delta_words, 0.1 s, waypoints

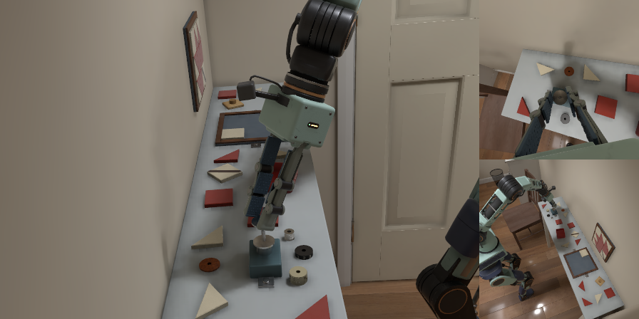R -1 416 664, -38 90 -19, -42 1 91, 33. Base. Camera 518, -4 44 90, 100 8 0

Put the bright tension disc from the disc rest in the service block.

R down 30 close 4 B500500500
